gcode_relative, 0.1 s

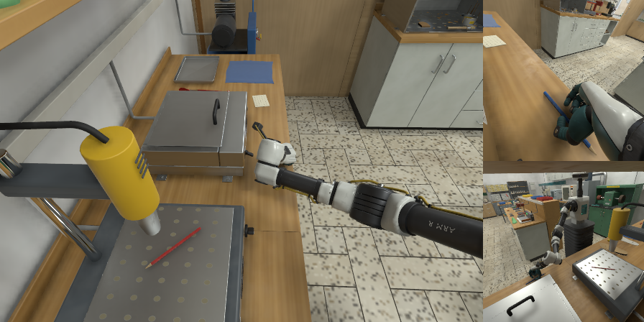R 350 -749 4, 23 -35 -91, -84 -55 0, 13, tips 18 27 106, 17 67 108, 6 43 74, -10 40 66, -21 39 59. Camera 432 -49 718, 5 -69 -72, -100 -5 -2

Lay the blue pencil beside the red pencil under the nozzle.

G91 G1 X-0.1 Y0.0 Z-1.8
